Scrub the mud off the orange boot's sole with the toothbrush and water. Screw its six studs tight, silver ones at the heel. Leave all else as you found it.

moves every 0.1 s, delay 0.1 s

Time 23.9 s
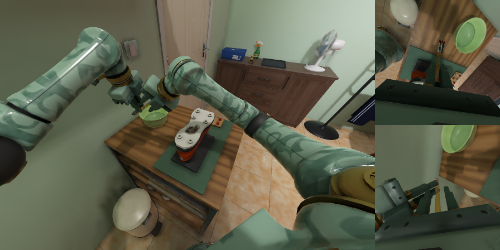C542 R459566348430564532569573504032e557571329 L452570351510597524521475594011e419542276 E474543

hold
hold
R500500499500500500468
hold
hold
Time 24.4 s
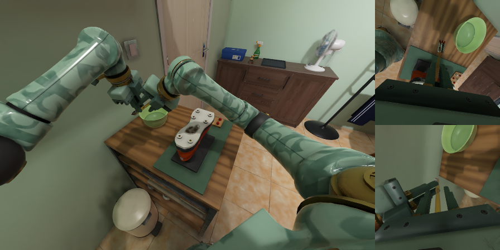C542 R459566348430564533569573504018e557571329 L452570351510597524522474594011e419542276 E474543

hold
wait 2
L501499500500500500525
hold
hold
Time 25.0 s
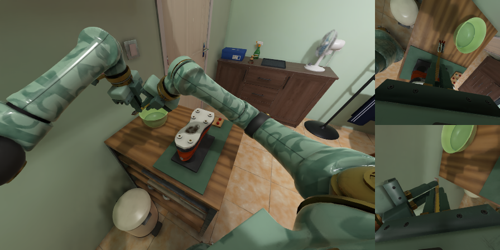C542 R459566348430564533569573504009e557571329 L453570351510597524522474594033e419542276 E474543

hold
L499492497
L497479494
R503498505502501495500 L491468487
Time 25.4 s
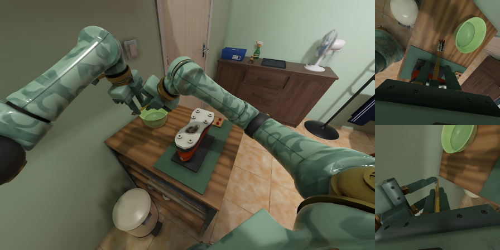C542 R459566348430564533569573504009e557571329 L452568350510597524522475594036e418540276 E474543

R510496516505502486500 L482466479
R513497530509502475500 L472474471
R513501544512503467500 L462487466
R505509550513503466500 L456497463
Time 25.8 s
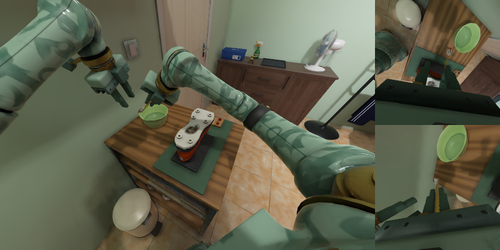C542 R462565355444574539581557508009e554562332 L445556342510596524522474594036e409535272 E474543

R492521549511503472500 L455501462499500499500
R482530545508503480500 L457501462
R476535538506502487500 L459500463
R476538532505501491500 L465500468
